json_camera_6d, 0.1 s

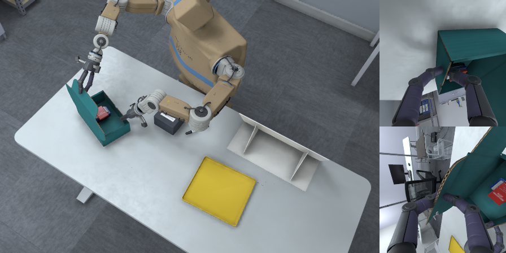R -478 -156 1642, -38 92 9, 20 -2 98, 2, tips 0 -11 144, 0 8 143. L -320 -46 1815, -59 23 77, -64 45 -62, 0, tips 0 9 146, 0 -6 146. Base. Camera 1602, 5 -52 -85
{"right": {"position": [-0.478, -0.156, 1.642], "rotation": [-0.903, -0.389, 0.182, 0.204, -0.015, 0.979], "gripper": 0.002, "thumb": [0.000, -0.011, 0.144], "index": [0.000, 0.008, 0.143]}, "left": {"position": [-0.320, -0.046, 1.815], "rotation": [0.488, 0.865, 0.117, -0.642, 0.447, -0.624], "gripper": 0.000, "thumb": [0.000, 0.009, 0.146], "index": [0.000, -0.006, 0.146]}, "base": [0.000, 0.000, 0.000]}

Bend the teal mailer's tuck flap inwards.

{"right": {"position": [-0.472, -0.156, 1.649], "rotation": [-0.907, -0.380, 0.180, 0.140, 0.131, 0.981], "gripper": 0.000, "thumb": [0.000, 0.008, 0.134], "index": [0.000, -0.016, 0.130]}, "left": {"position": [-0.319, -0.046, 1.815], "rotation": [0.488, 0.865, 0.118, -0.641, 0.447, -0.624], "gripper": 0.000, "thumb": [0.000, -0.014, 0.132], "index": [0.000, 0.025, 0.125]}, "base": [0.000, 0.000, 0.000]}
